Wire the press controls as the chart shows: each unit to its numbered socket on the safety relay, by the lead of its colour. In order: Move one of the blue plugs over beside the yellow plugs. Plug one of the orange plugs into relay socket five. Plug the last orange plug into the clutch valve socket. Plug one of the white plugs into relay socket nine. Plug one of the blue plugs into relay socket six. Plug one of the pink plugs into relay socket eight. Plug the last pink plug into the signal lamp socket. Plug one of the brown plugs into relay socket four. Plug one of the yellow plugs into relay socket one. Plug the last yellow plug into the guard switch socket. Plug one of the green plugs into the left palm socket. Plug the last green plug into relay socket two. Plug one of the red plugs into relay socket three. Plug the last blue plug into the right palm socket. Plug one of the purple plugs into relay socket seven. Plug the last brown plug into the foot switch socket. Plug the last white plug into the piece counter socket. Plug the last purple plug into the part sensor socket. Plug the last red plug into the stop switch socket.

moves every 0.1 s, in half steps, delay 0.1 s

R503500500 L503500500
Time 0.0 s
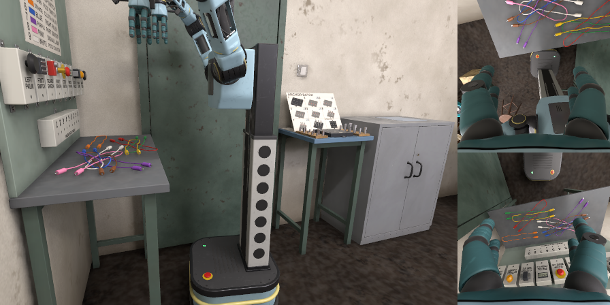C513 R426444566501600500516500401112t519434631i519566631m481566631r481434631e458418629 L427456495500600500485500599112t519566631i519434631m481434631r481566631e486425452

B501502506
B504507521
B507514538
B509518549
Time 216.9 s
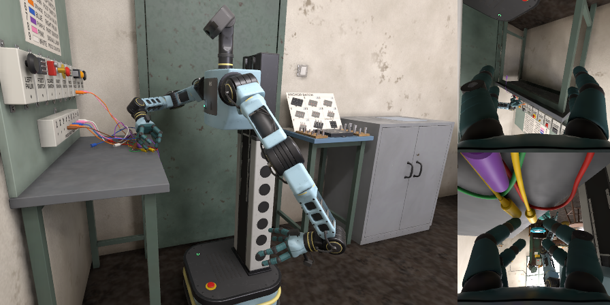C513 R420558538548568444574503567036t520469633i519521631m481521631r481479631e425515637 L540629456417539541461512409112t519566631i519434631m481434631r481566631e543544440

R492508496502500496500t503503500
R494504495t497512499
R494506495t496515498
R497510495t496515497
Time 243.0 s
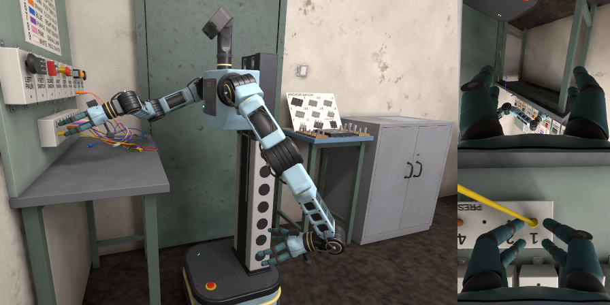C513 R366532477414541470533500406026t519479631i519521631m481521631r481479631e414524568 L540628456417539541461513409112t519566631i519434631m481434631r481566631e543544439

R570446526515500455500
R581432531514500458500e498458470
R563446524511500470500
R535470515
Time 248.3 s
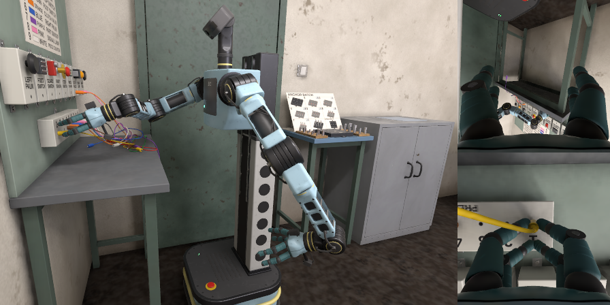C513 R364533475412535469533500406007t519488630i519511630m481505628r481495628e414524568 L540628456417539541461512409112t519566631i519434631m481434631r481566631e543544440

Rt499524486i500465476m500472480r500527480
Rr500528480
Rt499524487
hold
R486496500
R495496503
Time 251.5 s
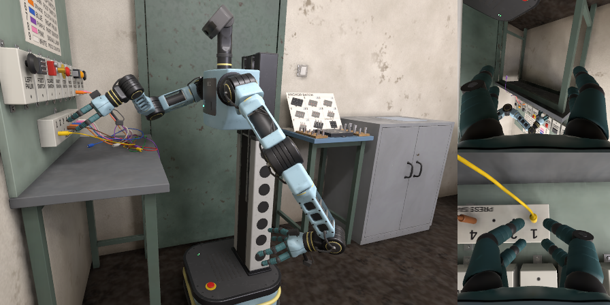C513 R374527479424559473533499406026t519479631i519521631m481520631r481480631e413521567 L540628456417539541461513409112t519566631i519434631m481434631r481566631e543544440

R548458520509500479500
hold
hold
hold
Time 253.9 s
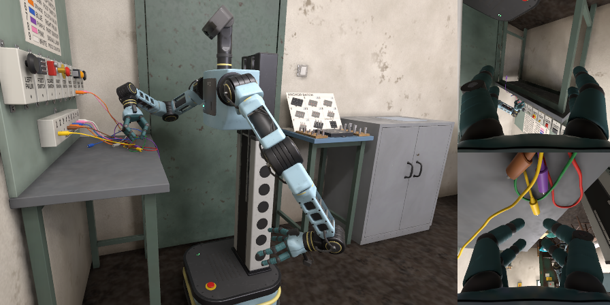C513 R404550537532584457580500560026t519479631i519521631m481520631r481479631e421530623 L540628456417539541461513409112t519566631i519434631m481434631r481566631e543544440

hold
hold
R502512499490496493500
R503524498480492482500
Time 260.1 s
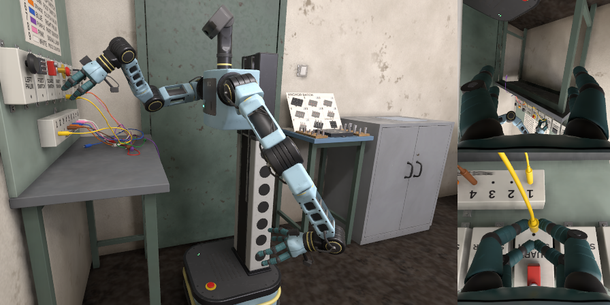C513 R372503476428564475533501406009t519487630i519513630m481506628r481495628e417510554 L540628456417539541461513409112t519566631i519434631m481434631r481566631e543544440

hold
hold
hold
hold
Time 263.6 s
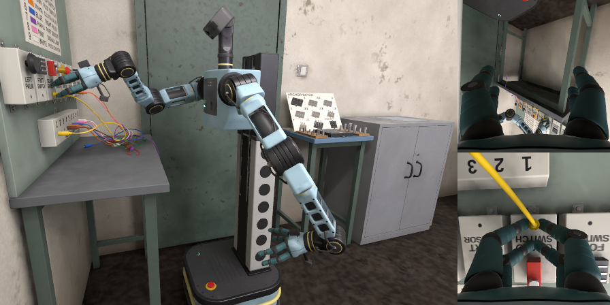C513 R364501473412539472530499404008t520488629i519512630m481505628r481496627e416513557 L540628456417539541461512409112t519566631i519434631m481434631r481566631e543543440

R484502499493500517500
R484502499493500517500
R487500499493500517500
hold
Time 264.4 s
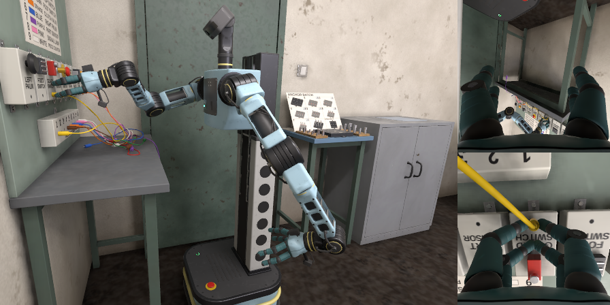C513 R364501473408526470530498405008t520488629i519512629m481505628r481496627e415516560 L540628456417539541461512409112t519566631i519434631m481434631r481566631e543544440

R506498505
R505498507500500503500
hold
Rt499517492i500472483m500479487r500520487
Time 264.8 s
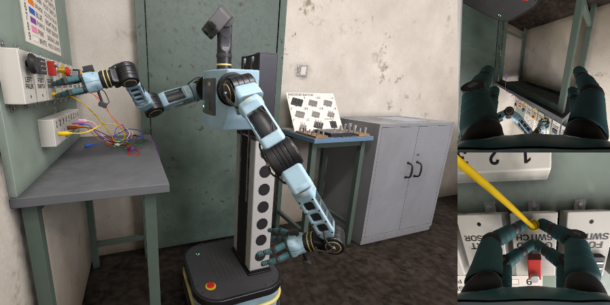C513 R364501473408525470530498405008t520488629i519512630m481505628r481496627e415517560 L540628456417539541461513409112t519566631i519434631m481434631r481566631e543544440

hold
Rt499514494i500476487m500482489r500517490
R502496503t500505498i500491497m500493497r500506497
Rt500499500i500501500m500501500r500499500
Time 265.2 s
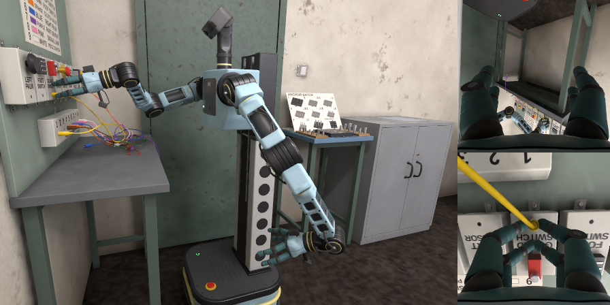C513 R364501474408525470530498405009t519488629i519512630m481506628r481495627e415517561 L540628456417539541461513409112t519566631i519434631m481434631r481566631e543544440

Rt500497500i500503500m500503500r500497500
R501498502t500496500i500505500m500505500r500496500
hold
R502498503500500497500m500504500r500496500
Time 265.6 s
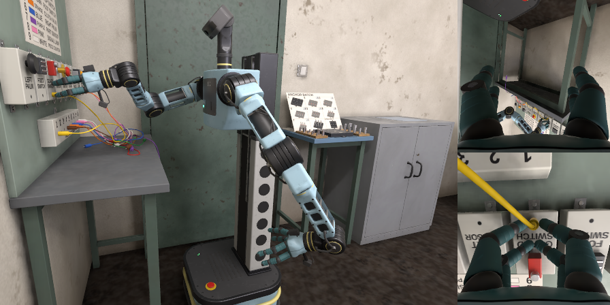C513 R364501474408525470530498405016t519484629i519516630m481509628r481492628e415517560 L540628456417539541461513409112t519566631i519434631m481434631r481566631e543544440

R512492506505500487500t500498501i500502501m500507502r500492502
R522486511509498474500t500497501i500502500m500508502r500491502
R529482514513496466500i500502500m500508502r500491502
R535480515515496462500i500502500r500494502
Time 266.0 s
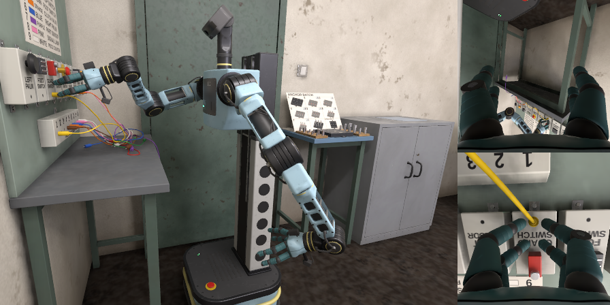C513 R366500474411535471531499405022t519481630i519519631m481516630r481485629e415516559 L540628456417539541461513409112t519566631i519434631m481434631r481566631e543544440

R542472517514496461500t499498501r500496502
R551464520514496461500m500502501
R564448525514498461500e506436471
R574440529515498462500e504420475
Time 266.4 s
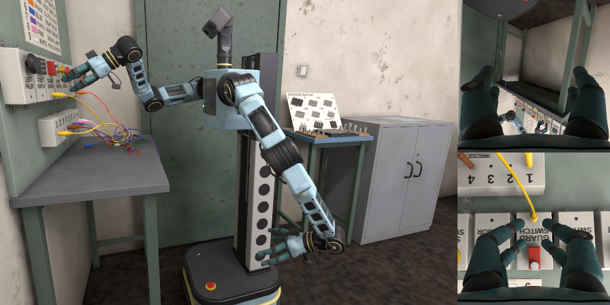C513 R374495477423557472533499406025t518479631i519520631m481520631r481480631e416510555 L540628456417539541461513409112t519566631i519434631m481434631r481566631e543544440

R558452523510500473500e500434490
Re501462494
hold
hold
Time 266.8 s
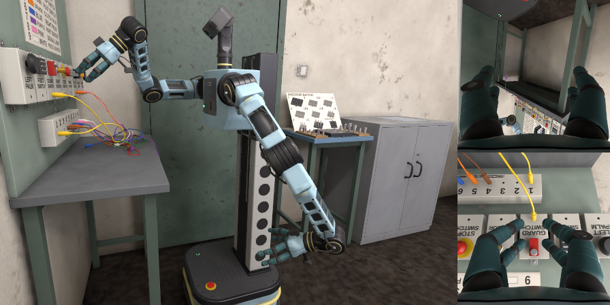C513 R383488480432569475534500406026t518479631i519520631m481521631r481479631e416499553 L540628456417539541461513409112t519566631i519434631m481434631r481566631e543544440

hold
B499501500
B495508500
B488521499
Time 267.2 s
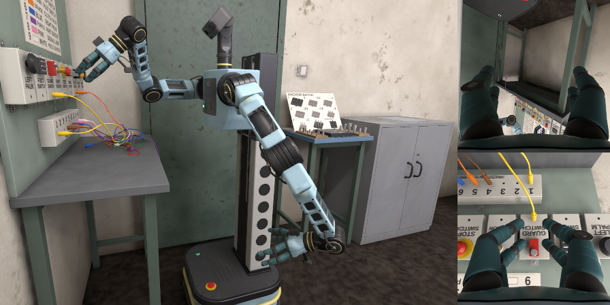C513 R383489480432569476534500406026t518479631i519520631m481521631r481479631e416499552 L540628456417539541461513409112t519566631i519434631m481434631r481566631e544544440

B481533498
B478537498
B480532499
B487521499
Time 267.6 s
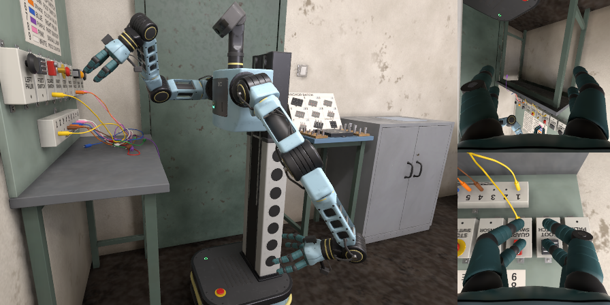C513 R397488470432569476533500406026t518479631i519520631m481521631r481479631e427499544 L553629445417538541460513409112t519566631i519434631m481434631r481566631e554544431

hold
R488502514
hold
hold
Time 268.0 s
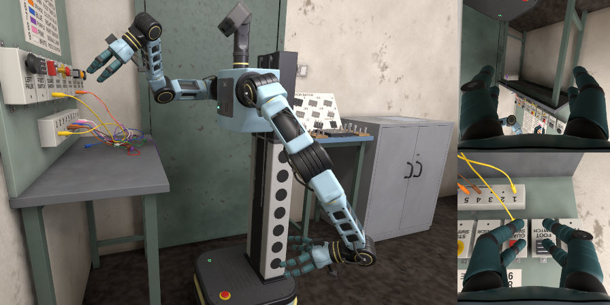C513 R398489469432569476533500406026t518479631i519520631m481521631r481479631e432499540 L555628443418539541460512409112t519566631i519434631m481434631r481566631e559543426

hold
hold
hold
hold
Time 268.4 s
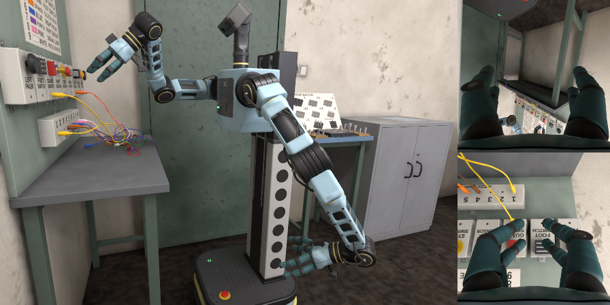C513 R399488468432569476533500406026t518479631i519520631m481521631r481479631e432499540 L555629443418539541460513409112t519566631i519434631m481434631r481566631e559544427

hold
hold
R537514532502482496500e476512542
R568534565504464492500e453522587
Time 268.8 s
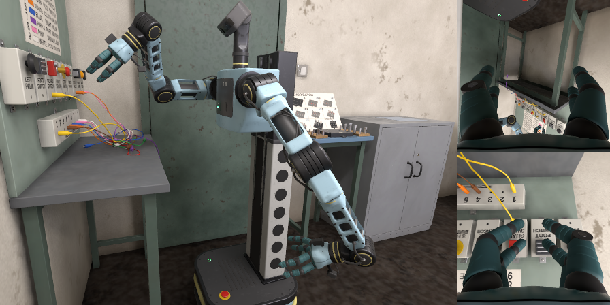C513 R400489469433570474535500407026t518479631i519520631m481521631r481479631e431499542 L555629443418539541460513409112t519566631i519434631m481434631r481566631e559544427

R570560595507448490500e441530632
R547580609511444488500e446526666
R521594613512444486500e463526680
R502602611514444485500e488544677
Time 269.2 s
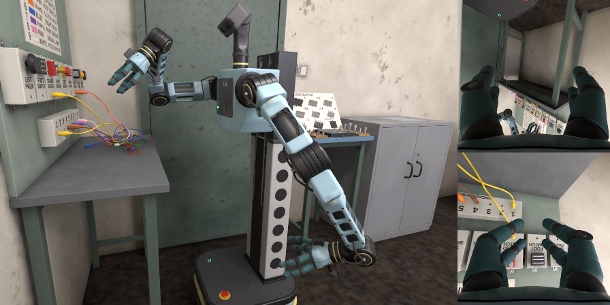C513 R409499483445573460560501420026t518479631i519520631m481521631r481479631e423503560 L555628443418539541460512409112t519566631i519434631m481434631r481566631e559544426

R492602611514446488500
R488602609514446488500
R488602609512446489500
R489602606512444489500e559552632
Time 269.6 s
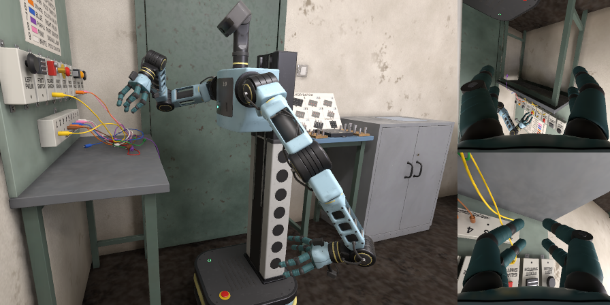C513 R408517502465579450583502444026t518479631i519520631m481521631r481479631e423513591 L555628443418539541460513409112t519566631i519434631m481434631r481566631e559544427

R494604602511448492500e567540619
R500610593510456493500
R505620573509468496500
R506622550506478498500
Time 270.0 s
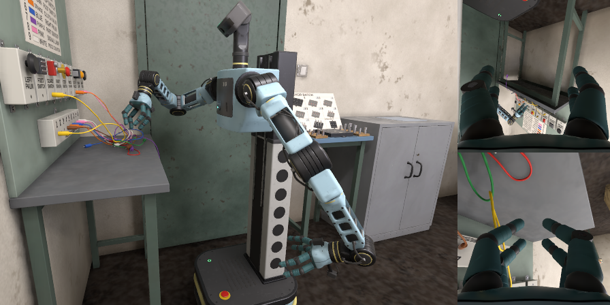C513 R407537519484584447596500471026t518479631i519520631m481521631r481479631e435521613 L555628443418539541460513409112t519566631i519434631m481434631r481566631e559544427

R505588528
hold
hold
hold
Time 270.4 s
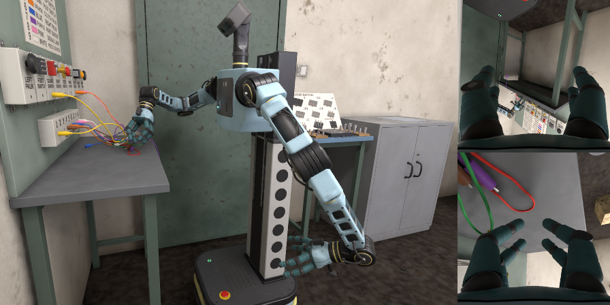C513 R408551524488585448598500478026t518479631i519520631m481521631r481479631e442523622 L555628443418539541460513409112t519566631i519434631m481434631r481566631e559544427

hold
hold
hold
R500500500
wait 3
R500512497487500502500
R501524494475500506500
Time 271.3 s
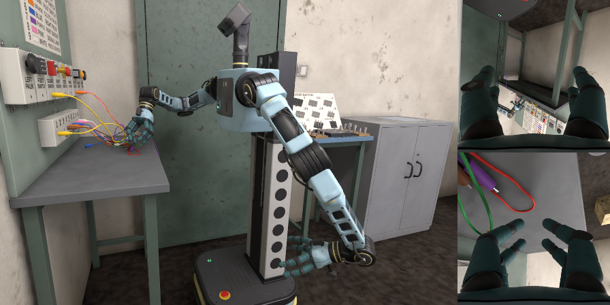C513 R408551524488585448598500478026t518479631i519520631m481521631r481479631e442523621 L555628443418539541460513409112t519566631i519434631m481434631r481566631e559544427

R501532494464500508500
R502532496463500509500
R502530499470500506500
R500528500479500505500
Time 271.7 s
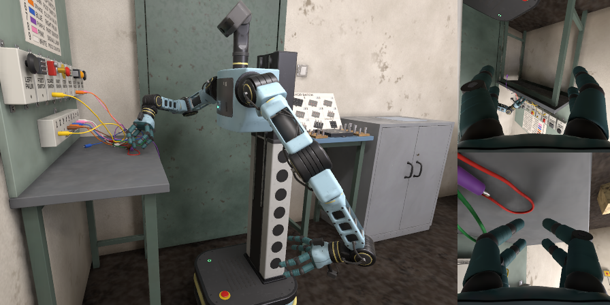C513 R408555522485574434598500478026t518479631i519520631m481521631r481479631e448523628 L555628443418539541460513409112t519566631i519434631m481434631r481566631e559544427

R500526500
R500524500
hold
hold
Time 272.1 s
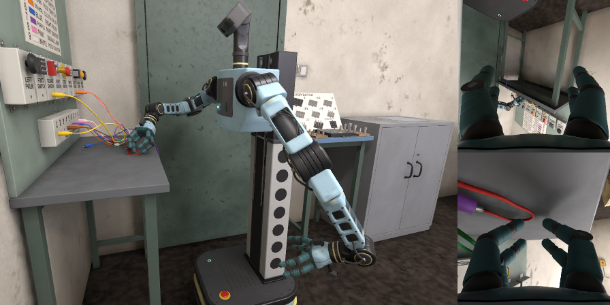C513 R408560522484567428598500478026t518479631i519520631m481521631r481479631e452523630 L555628443418539541460513409112t519566631i519434631m481434631r481566631e559544427

R501504502
Rt501500500i500501501
hold
Rt501505500i500496501m500495500r500506500
hold
Rt500506500i500495500m500495500r500506500
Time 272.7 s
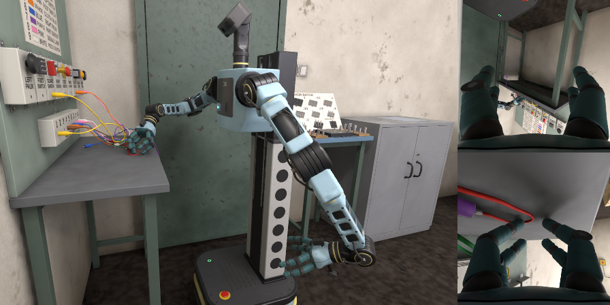C513 R408561522484567427598500478025t518479631i519520631m481520631r481480631e452523630 L555628443418539541460512409112t519566631i519434631m481434631r481566631e559544427

Rt500506500i500494500m500495500r500506500
Rt500506500i500493500m500495500r500506500
Rt500506500m500495500r500506500
Rt500506500i500493499m500495500r500506500
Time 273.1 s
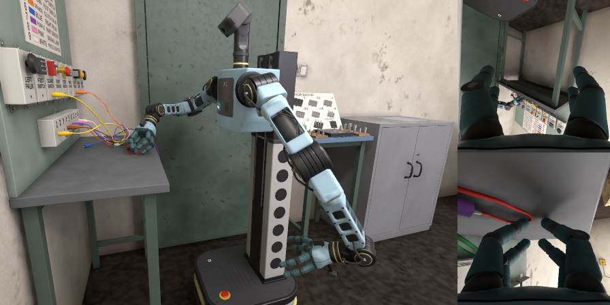C513 R409560522484567427598500478016t519486631i519518632m481514631r481487631e452523630 L555628443418539541460512409112t519566631i519434631m481434631r481566631e559544427

Rt500506500i500492499m500495500r500506500
Rt500506500i500492499m500495500r500505500
Rt500506500i500492499m500495500r500506500
Rt500506500i500492499m500495500r500506500
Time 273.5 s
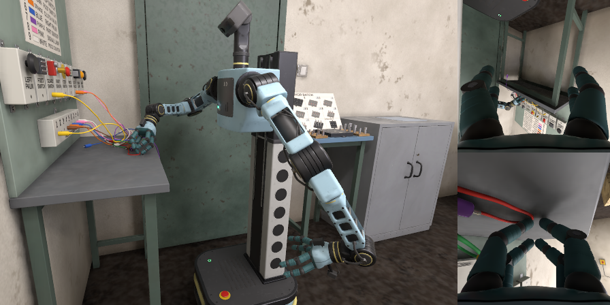C513 R409560522484567427598499478006t519493631i519515632m481509631r481494632e452523630 L555628443418539541460512409112t519566631i519434631m481434631r481566631e559544427

Ri500492498m500494499r500506499
Ri500492499m500493499
R496508501t500502499i500492498m500492498
hold
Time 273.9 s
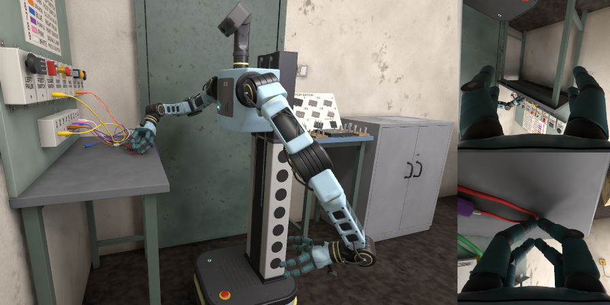C513 R409560522484567427598500478000t519498632i519513632m481508633r481495633e452523630 L555628443418539541460512409112t519566631i519434631m481434631r481566631e559544427

R497510500i500491498m500493498r500505498
R497512500m500493498
hold
R496512498
R503512480501496502500i500491499
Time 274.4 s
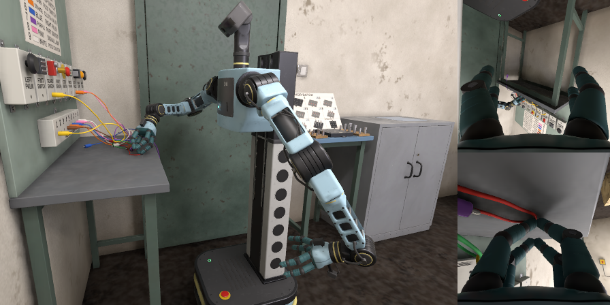C513 R409560522484567427598500478000t519498632i519511633m481507633r481494633e452523630 L556628443418539541460512409112t519566631i519434631m481434631r481566631e559544427

R514510461501490502500
R520508445500488500500
R525510438500488500500t500503499i500494499
R528510436500488500500t500513493i500483491m500479489r500521489
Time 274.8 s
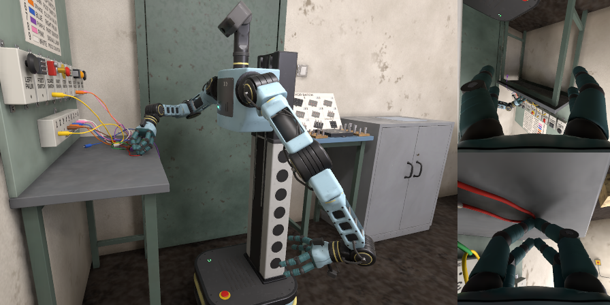C513 R411560517487567427598500483000t518495633i519507632m481506633r481494633e450527626 L555628443418539541460512409112t519566631i519434631m481434631r481566631e559544427

R528510436500488500500t500523486i500470480m500466477r500534477
R528508436500488500500t500530480i500462469m500458466r500542466
R527508437500490500500i500463470m500459466
R528508436499490498500
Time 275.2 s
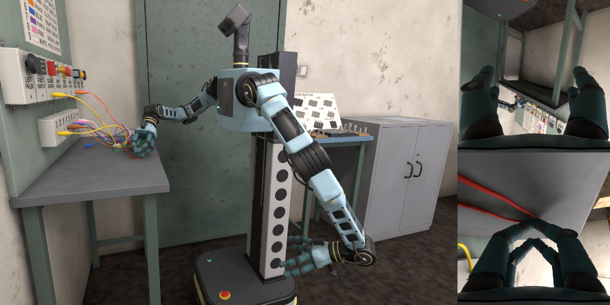C513 R415561507492567426599501490000t518495632i519505631m481505633r481495633e446533618 L555628443418539541460512409112t519566631i519434631m481434631r481566631e559544427

R529508438499490498500
R529508438500490500500
R529508438500488500500
R527508437500488500500
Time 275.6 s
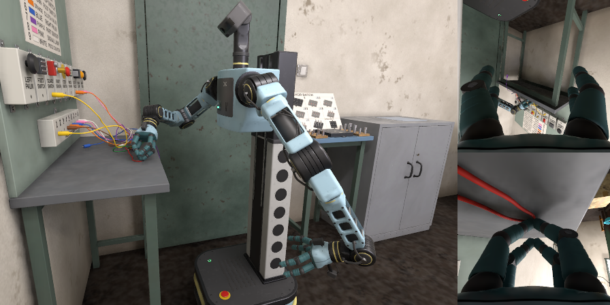C513 R420561496497567426600500496000t518496632i519505631m481505633r481496633e442538609 L555628443418539541460512409112t519566631i519434631m481434631r481566631e559544427

R527508442499490498500
R519508457499494498500
hold
hold
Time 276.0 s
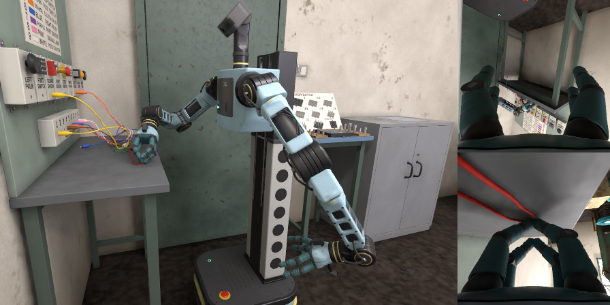C513 R425561486501567426600500502000t518496632i519505631m481505633r481496633e440540600 L555628443418539541460512409112t519566631i519434631m481434631r481566631e559544427

hold
hold
hold
R505508494500498500500
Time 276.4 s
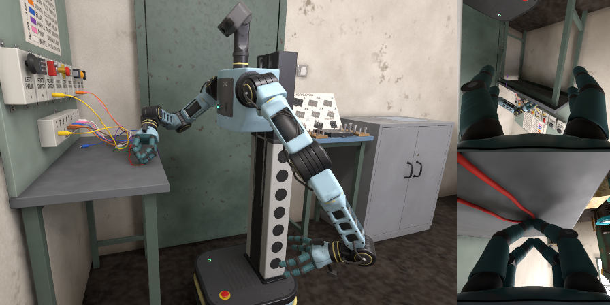C513 R425561486502567426600500502000t518496632i519505631m481505633r481496633e440541599 L555628443418539541460512409112t519566631i519434631m481434631r481566631e559544427

R517508476500496500500
R530508456500494500500
R542508441500494500500
R545508436500494500500
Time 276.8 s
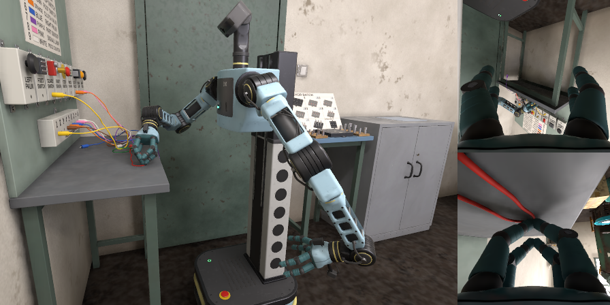C513 R427561482503567426600501504000t518495632i519504631m481505633r481496633e439541596 L555628443418539541460512409112t519566631i519434631m481434631r481566631e559544427

R547508435499494498500
R545508436499492498500
R542508434
R536508430
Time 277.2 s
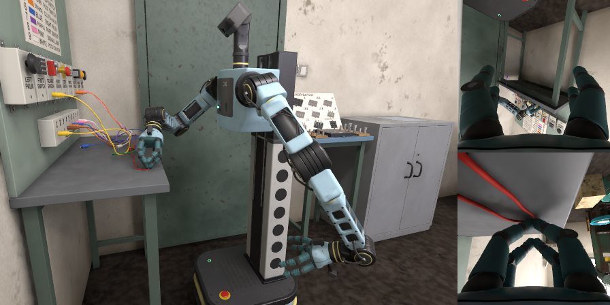C513 R435561471506567426600500508000t518495632i519504631m481505633r481496633e439543586 L555628443418539541460512409112t519566631i519434631m481434631r481566631e559544427

R534508430
R531508429
R530508428
R531508426500500500500
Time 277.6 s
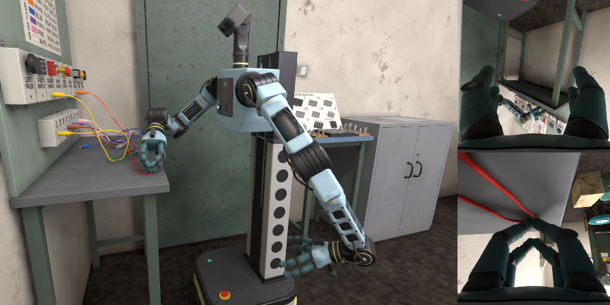C513 R441561460507567426600500510000t518496632i519505631m481505633r481496633e439544574 L555628443418539541460512409112t519566631i519434631m481434631r481566631e559544427

R531508426
R529508430
R520508452
R510508476
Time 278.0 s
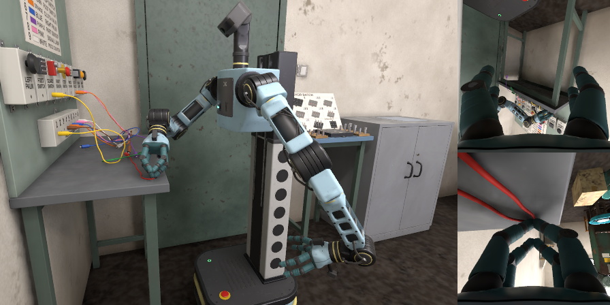C513 R446561447507567426599500510000t518496632i519505631m481505633r481496633e441543561 L555628443418539541460512409112t519566631i519434631m481434631r481566631e559544427

hold
hold
hold
hold
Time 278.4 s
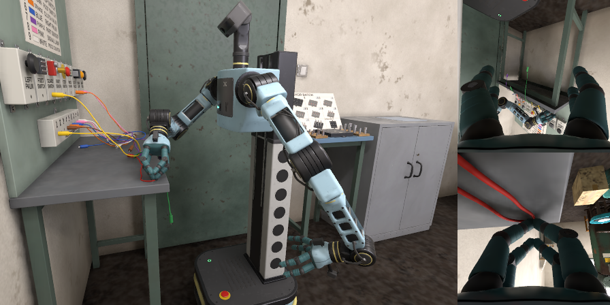C513 R447561444507567426600500510000t518496632i519505631m481505633r481496633e442543559 L555628443418539541460512409112t519566631i519434631m481434631r481566631e559544427

hold
hold
hold
hold
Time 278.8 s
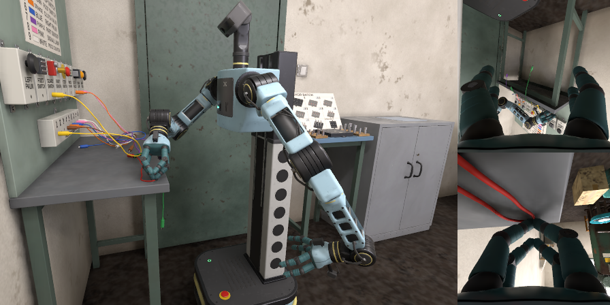C513 R447561444507567426600500510000t518496632i519505631m481505633r481496633e442543559 L555628443418539541460512409112t519566631i519434631m481434631r481566631e559544427

hold
hold
hold
hold
